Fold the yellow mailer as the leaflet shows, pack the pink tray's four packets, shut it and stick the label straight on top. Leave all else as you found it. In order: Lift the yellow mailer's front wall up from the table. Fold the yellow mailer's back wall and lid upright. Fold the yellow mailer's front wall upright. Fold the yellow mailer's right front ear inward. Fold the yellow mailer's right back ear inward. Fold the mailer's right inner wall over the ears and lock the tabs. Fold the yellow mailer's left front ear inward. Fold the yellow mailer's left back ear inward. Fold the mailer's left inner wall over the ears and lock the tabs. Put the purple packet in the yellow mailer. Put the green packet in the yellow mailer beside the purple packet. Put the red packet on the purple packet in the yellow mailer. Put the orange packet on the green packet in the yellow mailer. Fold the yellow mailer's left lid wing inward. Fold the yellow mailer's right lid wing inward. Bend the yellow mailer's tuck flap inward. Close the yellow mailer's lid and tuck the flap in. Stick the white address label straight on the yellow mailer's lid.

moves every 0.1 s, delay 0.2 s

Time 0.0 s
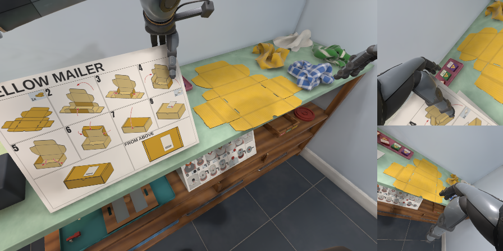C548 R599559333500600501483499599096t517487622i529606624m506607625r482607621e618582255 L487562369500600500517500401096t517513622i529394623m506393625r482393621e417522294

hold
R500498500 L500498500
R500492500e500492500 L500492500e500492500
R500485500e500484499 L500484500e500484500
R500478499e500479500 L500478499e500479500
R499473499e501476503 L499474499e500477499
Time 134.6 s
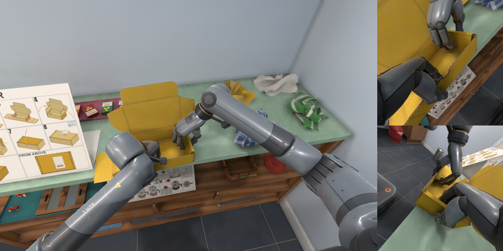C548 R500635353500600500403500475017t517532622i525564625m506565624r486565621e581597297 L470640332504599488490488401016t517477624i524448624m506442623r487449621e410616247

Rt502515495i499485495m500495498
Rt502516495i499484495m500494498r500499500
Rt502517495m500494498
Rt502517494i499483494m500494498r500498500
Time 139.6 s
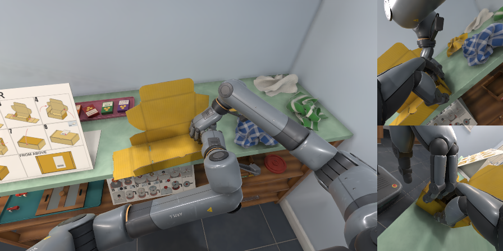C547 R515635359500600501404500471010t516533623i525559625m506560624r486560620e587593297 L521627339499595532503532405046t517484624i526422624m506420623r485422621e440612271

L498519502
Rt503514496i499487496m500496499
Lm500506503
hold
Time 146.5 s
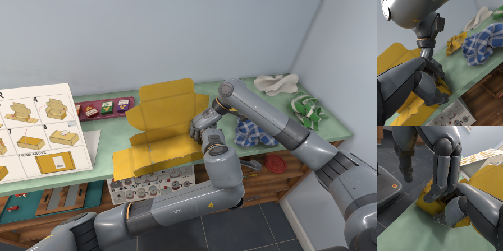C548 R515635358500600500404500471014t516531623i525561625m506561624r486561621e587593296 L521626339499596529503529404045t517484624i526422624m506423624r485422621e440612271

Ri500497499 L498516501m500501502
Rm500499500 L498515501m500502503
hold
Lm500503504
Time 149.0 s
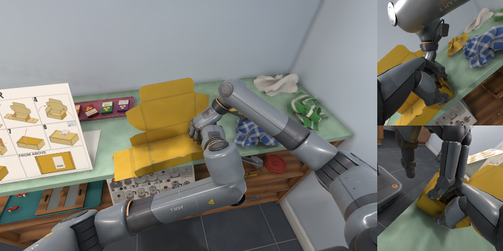C548 R515635358500600500404500471020t516528623i525564625m506565623r486564621e587593296 L521622339499596528503528404045t517484624i526422624m506423625r485422621e441611272

hold
Rt501502500m500502501r500499500
R501503501t502513497i499493498m500499500r500497500 L490494498494502500500
R501506502500499500500t503525492i499487496m500495499r500496499 L478487497487505500500
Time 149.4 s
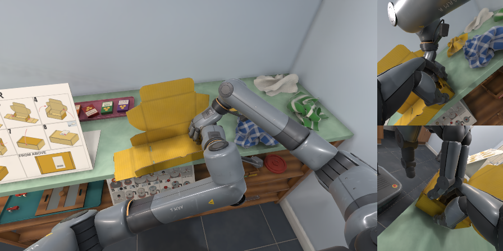C548 R515635358500600500404500471021t516528623i525565624m506565623r486564621e587593296 L521622339499596528503528404045t517484624i526422624m506423625r485422621e441611272

R500506501t504532487i499482494m500491497r500494498 L471483496484507501500e482492507
Rt503523489i499484494 L470483496483507501500e476484516
R499502500t503521490i499482493m500494498r500495499 L469482496482506501500e475481518
R500501501m500494498 L470483496482506501500e483486512
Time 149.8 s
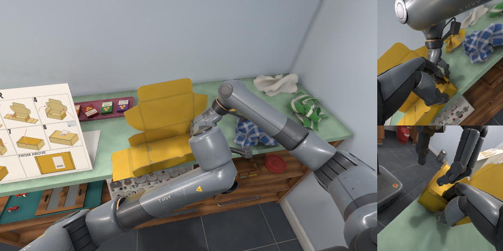C548 R515637359500600500405500470004t517540620i525560623m506561623r486561620e587594296 L511617337499600510495510401045t517484624i526422624m506423625r485422621e434608275

R500500501t503522490m500494498 L479487498487505501500e492493506
R500500500t503523490i498481493m500493498r500495498 L488493499492503500500e498497503
R500500500 L496497500
L499499500
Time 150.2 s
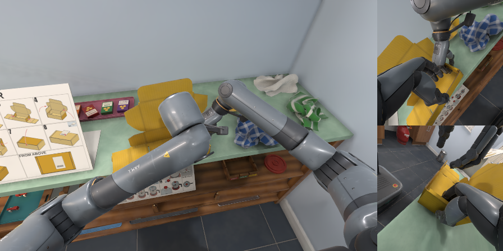C548 R515636359500600500405500470004t516540620i525559623m506560623r486560621e587594296 L501611335498599488487488402045t517484624i526422624m506423625r485422621e429604278

hold
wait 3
L500501501
hold
hold
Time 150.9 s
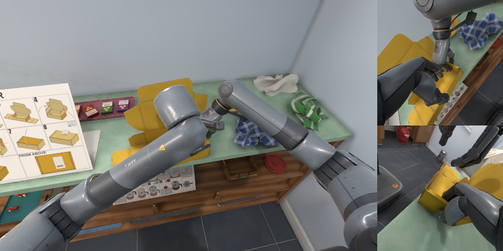C548 R515636359500600500405500470004t516539621i525559624m506560623r486560620e587593296 L500610335498599486487486402045t517484624i526422624m506423625r485422621e429604278

hold
Rm500493496 L518505504510495500500
L536511507521491500500e505493509
L544514507526490500500e509491511
L540515507525490499500e518496507
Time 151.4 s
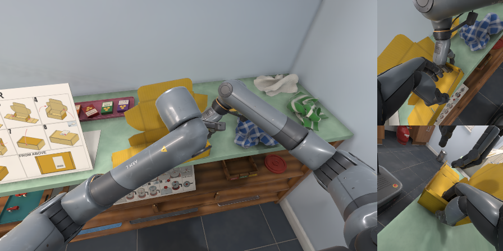C548 R515636359500600500405500470003t516539621i525559624m506560623r486560620e587593296 L506612336499600496492496400045t517484624i526422624m506423625r485422621e431603280

L530516505517493499500e518501502
L517516503509496499500
L506513501504499499500
L501510500
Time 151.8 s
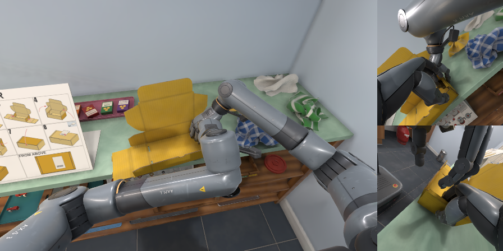C548 R515636359500600500405500470003t516539621i525559624m506560623r486560620e586593296 L519617340498597524504524403045t517484624i526422624m506423625r485422621e436602282

L500506500500500500500
hold
L500500500
hold
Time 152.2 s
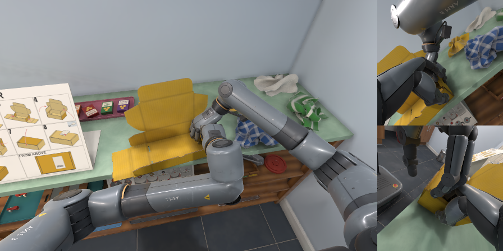C548 R515636359500600500405500470003t516539621i525559624m506560623r486560620e587593296 L521622340498596528505528404045t517484624i526422624m506423625r485422621e437603281

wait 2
L500507500
L499513500500501500500
L499514500
Rt503523490m500492497 L499512500
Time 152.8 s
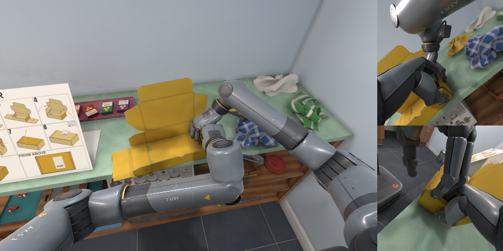C548 R515636359500600500405500470003t516539621i525559624m506560623r486560620e586593296 L521624340498596527505528404045t517484624i526422624m506423625r485422621e436604280

L499512499
L499515500
L499515501m500501501
hold
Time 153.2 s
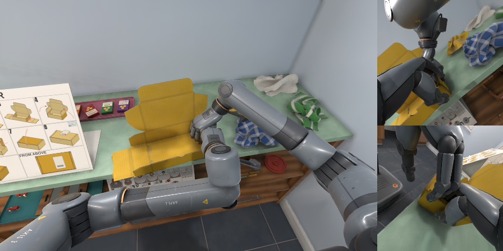C547 R515636359500600500405500470004t516539621i525558624m506559623r486559620e587594297 L520626340498596529504529405046t517484624i526422624m506421624r485422621e436605280

Lm500502502
Lm500503503
Rt502521491i499486494m500493496
Rt502517494i499488495m500494497r500497499 L499515501
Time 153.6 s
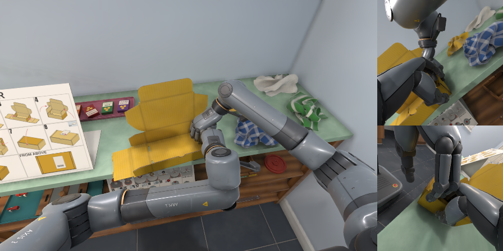C547 R515636360500600500405500470004t516539621i525558624m506559623r486559620e587594297 L520627341498595531504531405046t517484624i526422624m506420623r485422621e436605280

Rt501513495m500495497 L499517501m500504503
Rt501511496i499489496m500496497r500498499 L499518501
Rt501510496i499490496 L498519501m500504504
Rt501509497i499491496m500497498 Lm500505504
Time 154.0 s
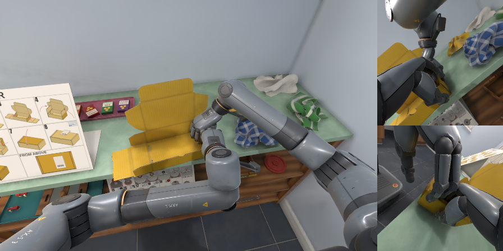C547 R515636360500600500405500470004t515538622i525558624m506559623r486559620e587594297 L521627341498595532504532405046t517484624i526422624m506420623r485422621e436605280

Rt501508498i500491497r500499500
Ri500492497
Rt502510498i500491497 Lm500506503
Lm500507503
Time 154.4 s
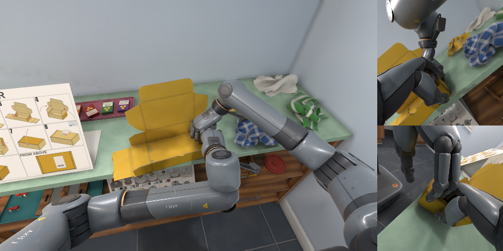C547 R515636360500600501405500470005t515537622i525558624m506559622r486559620e587594297 L521627341498594533504533406046t517484624i526422624m506420624r485422621e436605280

hold
hold
R500501502t501508498i500493498m500497499 L498505501m500507502e498498502
R500500502t501503499i500498499m500499500 L497491500
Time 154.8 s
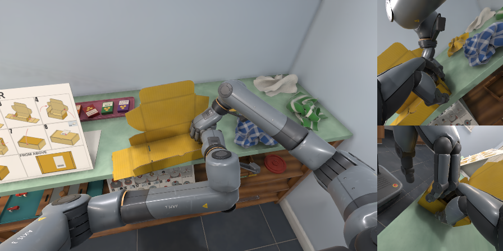C547 R515636360500600501405500470005t515537623i525558624m506559622r486560621e587594297 L521627341498594533504533406046t517484624i526422624m506421625r485422621e436605280

Rt500499500i500501500m500501500r500501500 L495481500m500508500
R500498501t500498500i500501500m500501500r500502500 L490475496498502499500m500502499
R500494499t500498500i500502500m500502500r500502500 L475483489498511500500m500497498
R500487499t500498500i500502500m500503500r500503500 L459494483497520501500m500495498e437495483
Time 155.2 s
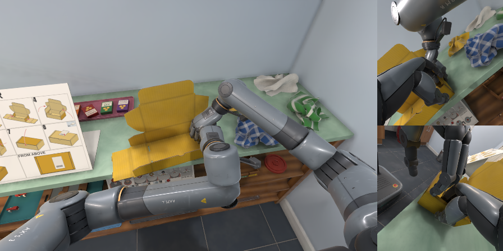C548 R515636359500600500405500470007t515536623i525560624m506560623r486560621e586593296 L519621339498596528504528404043t517484624i526422624m506427627r485422621e435604280

R499475500t500493500i501506500m500506500r499506500 L449500480497526501500e422488472
R498466500500501500500t501487500i501511500m500512501r499510500 L445501478497527501500e419480462
R496469496499509499500t501482501i501516501m500517502r499511500 L445502477497527501500m500499500e423470454
R494477492498519498500t501481501i502518501m500518502r498517500 L445503477497527501500e428457450
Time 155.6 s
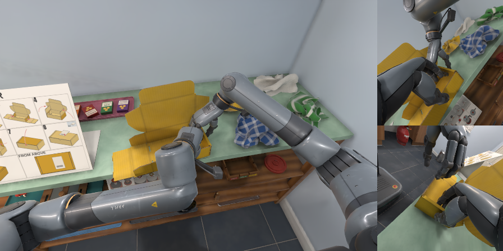C548 R515628359500600500404500470017t515531623i525564624m506565623r486565621e588592297 L501619332505597525474525407045t517484624i526422624m506423625r485422621e412601274

R490488487497530497500t501486500i501513500 L446503477497527501500e436442450
R486495484497535497500t501492500m500506500r499510500 L449502478497526501500e450433455
R489499486498528498500 L462501485498518500500e469444468
R493500491499518499500i500501500 L477501492499511500500
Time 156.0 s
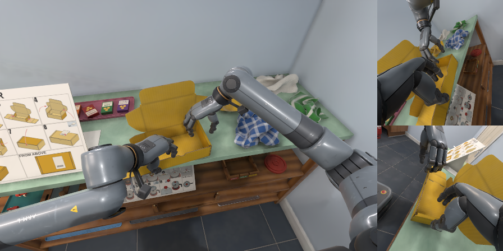C548 R512620355503600497400503503057t516511624i527583625m506584625r484583621e592590295 L478620323511598517439521423045t517484624i526422624m506422625r485422621e382584254

R496501496499512499500 L486502495499507500500
R497501497499510499500 L489502495499507501500e494459501
R496500495499510499500e501501498 L487502495499507501500e496444507
R496500495499510499500e500503497 L484500495499506500500e499448503
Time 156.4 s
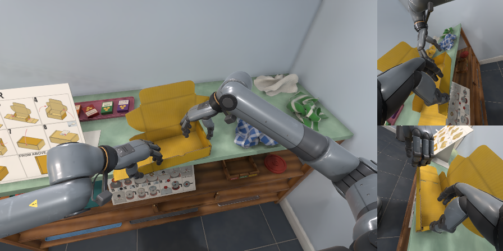C548 R508619351504600494405505531060t517509624i527585625m506585625r484585621e594593290 L468620318513598514426519436045t517484624i526422624m506422625r485422621e372561245

R496500495499510499500 L484500495498506500500e502461500
R496500495499511499500 L485502495498507500500e502468499
R495500494499513499500 L485506495499508500500e503475500
R494500493499514499500 L485510496500508500500e504478503
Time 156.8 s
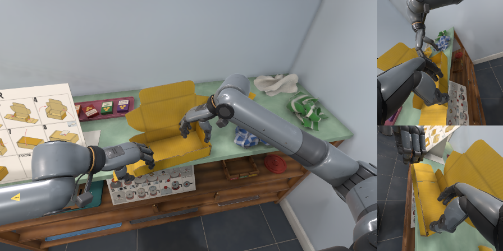C548 R507619349504600492410507544060t517509624i527585625m506585625r484585621e594594289 L462620316514598511421518442045t517484624i526422624m506422625r485422621e372545246

R494500493499515498500 L485512496500509501500e505481506
R494500493499515498500 L484513496500509501500e505484507
R494499493499515499500 L484513496499509501500e503490505
R493500492498518498500 L486512496499508501500e501499503
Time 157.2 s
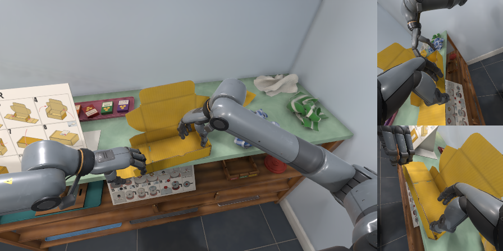C548 R504619347504599490422510562060t517509624i527585625m506585625r484585621e593596288 L456625315515598510414518452045t517484624i526422624m506422625r485422621e373536246

R492500491498522497500 L489512495499508500500e499507501
R493504492498519498500 L492510497499506500500
R496510495499509499500 L496504499500503500500
R500523499
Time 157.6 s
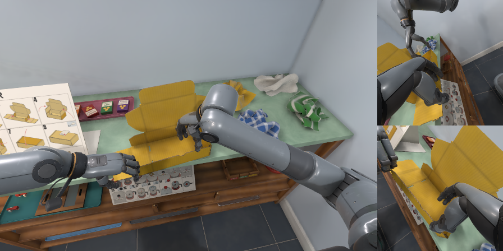C548 R501619343503599486443513581060t517509624i527585625m506585625r484585621e590599288 L450630313516598507409518462045t517484624i526422624m506422625r485422621e374534247

R501536500
R501538499
R500531499
R500520500
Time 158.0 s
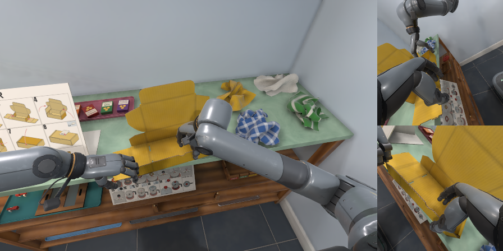C548 R501631342503599485447514584060t517509624i527585625m506585625r484586621e589602286 L450630313516598507408518464045t517484624i526422624m506422625r485422621e373535247

R500510500
hold
hold
hold
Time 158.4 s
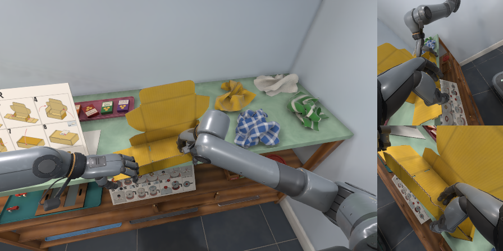C548 R501638343503599486447513583060t517509624i527585625m506585624r484586621e589604283 L450630313516598507408518464045t517484624i526422624m506422625r485422621e373535247

Lt506497501i500495501m500499500
Lt532481498i502479499m500488502r500494501
Lt551460484i504456489m500465501r498475500
Rm500501501 Lt546441467i505450480m500437485r496454491
Lt516435456i504462479m500444479r495449483
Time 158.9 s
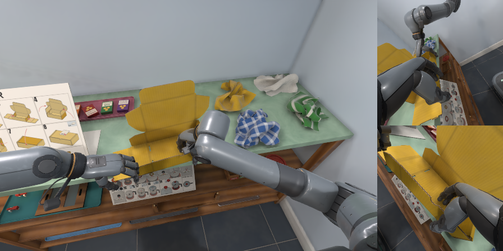C548 R501638343503599486447513584060t517509624i527585625m506585624r484586621e589604282 L450630313516598507408518464046t538475624i528408625m506415626r484418622e373535247

Rm500502501 Lt489450465i503478481m500468482r496462482
Lt485473482i501495495m500490491r499488492
Lt492492496i500500499m500496496r499495495
L500500500t496503506i499505504m500526515r501510507
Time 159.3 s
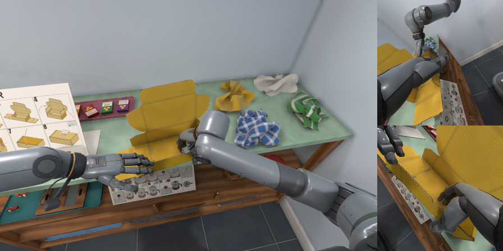C548 R501637343503599486447513584060t517509624i527585625m506584624r484586621e589604282 L450630313516598507409518464033t571408581i533362602m506354609r479367608e373535247

Rm500503501 Lt491511513i498515511m500581512r505556514
Lt483517516i498517511m500603473r508594487
Lt478516512i498515509m500574445r506581448
Lt483512506m500528452r502540443
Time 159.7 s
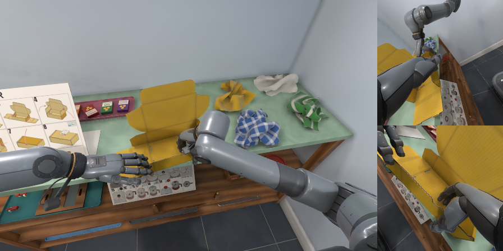C548 R501637343503599486447513584060t517509624i527585625m506584625r484586621e589604282 L450630313516598507408518464008t559404582i532371611m506386624r481382616e373535248

Lt492506502i500502500
Lt497505502i500499499m500500493
Rm500504501 Lt498503502i500500499m500499495r500499496
R500505500 L499512504t498502500i500498499m500499496
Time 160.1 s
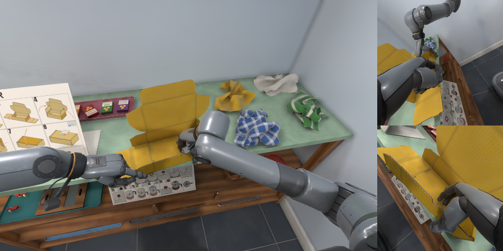C548 R501637343503599486447513584060t517509624i527585625m506585625r484586621e589604283 L450630313516598507408518464000t537420594i529390622m506461570r487463563e373535247

R500508500 L498529509
R500509499 L492532514
Rm500505501 L483521518
L481509522500500501500
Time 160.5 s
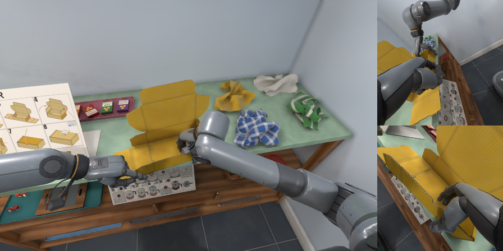C547 R500638343503599487447512584059t517509624i527585625m506584624r484586621e589605283 L449638315516598507408518464000t535423594i529392623m506460565r487462559e374541253

Rm500506502 L486502526499500502500
Rm500507502 L495498529499500502500i500498498e506502518
L502497531499501502500i500498498e509502524
L510497529499502502500i500497498
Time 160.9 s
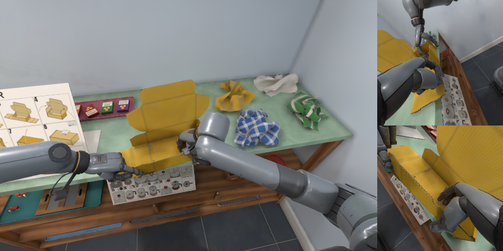C547 R501638343503599488447511584059t517509624i527585625m506584624r484586621e589605282 L443641324515599506408517464000t535423594i529392623m506460565r487462559e374545256

Rm500507502 L517498525499503502500i500496497
Rm500508502 L523499519500505502500i501495496
L527500511500506501500
L528501502500505500500i501496495
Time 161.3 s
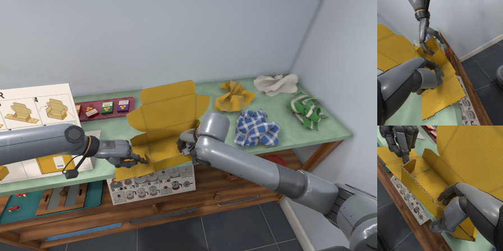C547 R501638343503599488447511584059t517509624i527585625m506584624r484586621e589605282 L447640335513599504407513467000t535423594i529394623m506460565r487462559e379547266

Rm500509502 L526501494500504500500i501495495e509494513
L518501492i500498497e506492508
Rm500509503 L509501496500501500500i500496497e502498503
Rm500509503 Li500498499
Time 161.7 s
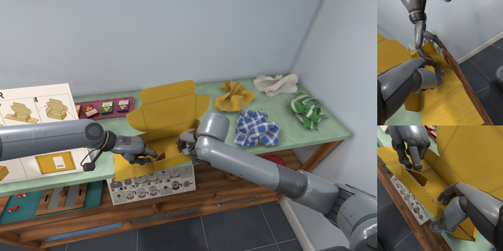C547 R501638343502599488447511584059t517509624i527585625m506584624r484586621e589605282 L459640335512599503404512475000t535423594i530390618m506460565r487462559e384546274

Rm500509503 L499501501
Rm500510502
Li500499501
Rm500511502 Li500500501
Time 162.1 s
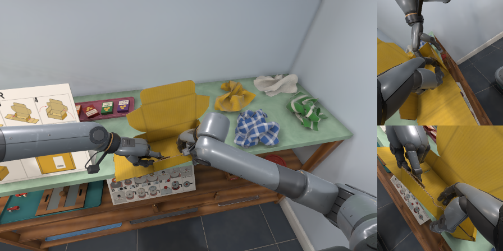C547 R501638343503599488447511584059t517509624i527585625m506584624r484586621e589605282 L461641335512599503404512475000t535423594i530388617m506460565r487462559e384547274

Li500500502
L499501502
Rm500511502 Li500501501
Rm500512502 Li500501501
Li500501501
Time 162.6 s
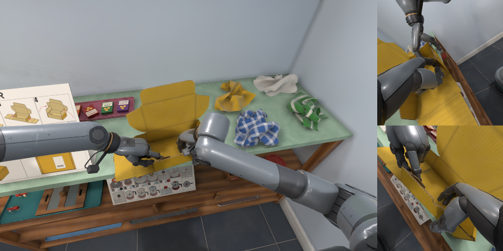C547 R501638343503599488447511584060t517509624i527585625m506584624r484586621e589605282 L460641335512599503404512475000t535423594i530387619m506460565r487462559e384547274

L497500502500499500500i500502501
L484499504500496500500i500502501
R500508500m500512502 L471498505500492500500i500502502
L464497498501488501500i500501501
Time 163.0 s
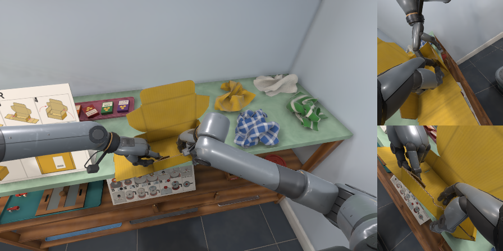C547 R500638343503599488447511584060t517509624i527585625m506584624r484586621e589605282 L459640335512599504404513474000t535423594i530389620m506460565r487462559e383546272

Rm500513502 L466496491501486502500e489478476
L477496493501488503500e496476486
L488498500501490503500e502480497
L493499504501491504500e506480504
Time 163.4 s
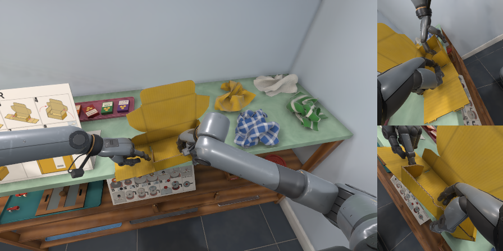C547 R501638343503599488447512584060t517509624i527585625m506584624r484586621e589605283 L445639334509599507410511457000t535423594i529391621m506460565r487462559e379539264

Rm500513502 L495498503501493503500e506483504
Rm500514502 L496498501500494502500
L495498501500492502500
L493499502501491503500
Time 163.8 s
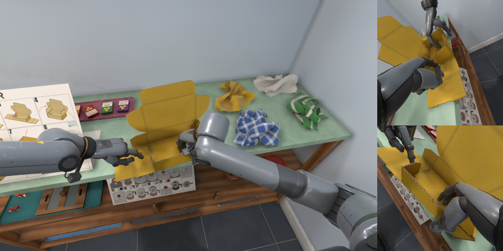C547 R500638343503599488447512584060t517509624i527585625m506584624r484586621e589605282 L442638334504599509415508448000t535423594i529391621m506460565r487462559e380533265

Rm500514502 L490498503502488505500
L485495505503481508500
Rm500515502 L480493510503476510500e493517484
L478495521503480507500
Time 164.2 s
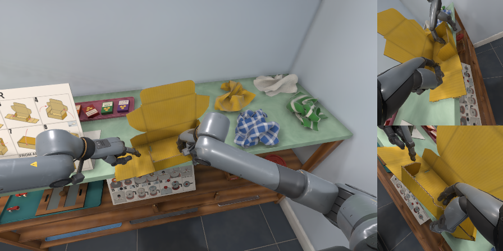C547 R501638343503599488447511584060t517509624i527585625m506584624r484586621e589605282 L439636335497599510423505437000t535423594i529391621m506460565r487462559e375542256

L480498530502488504500
L487501529501495502500
L497502526
L510503524
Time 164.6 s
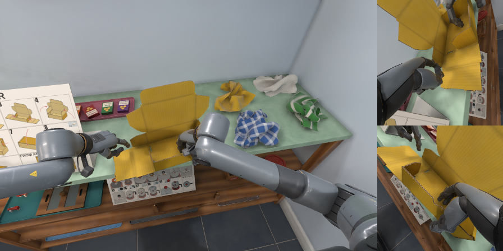C547 R501638343503599488447511584060t517509624i527585625m506585625r484586621e589605283 L430634342484598512443500418000t535423594i529391621m506460565r487462559e373548255

L519505521
L519509509
Rm500516502 L514511494
Rm500516501 L511508480499500498500
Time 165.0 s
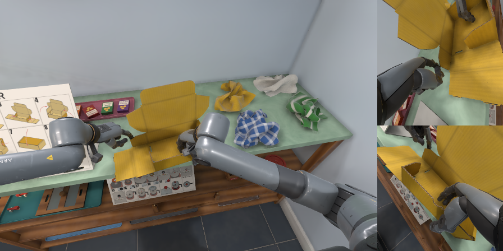C547 R500638343503599488447511584060t517509624i527585625m506585625r484586621e589605282 L435636352483598512444500417000t535423594i529391621m506460565r487462559e377552264

L511506474498500496500i500499500
L515507476497501493500
L523508480497503490500i500501500
Rm500517502 L531509486497504489500t499499501i500500499e501507502
